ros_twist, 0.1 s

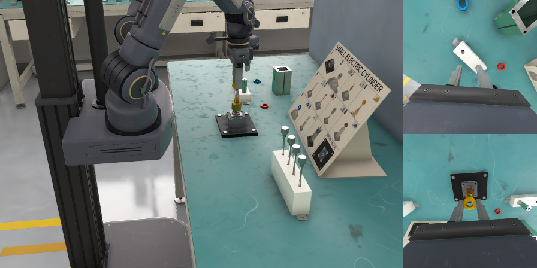R 389 4 159, 0 0 -100, -3 100 0, 30. L 459 259 118, 0 0 -100, 66 -75 0, 36. Base. Camera 136 -1270 680, 9 87 -48, 99 -11 -1

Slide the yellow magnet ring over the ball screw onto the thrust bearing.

right_twist: {linear: {x: -0.001, y: 0.002, z: -0.057}, angular: {x: 0.00, y: 0.00, z: 0.00}}
right_gripper: {position: 0.000}
left_twist: {linear: {x: 0.000, y: 0.000, z: 0.000}, angular: {x: 0.00, y: 0.00, z: 0.00}}
left_gripper: {position: 0.036}
cmd_vel: {linear: {x: 0.000, y: 0.000}, angular: {z: 0.00}}
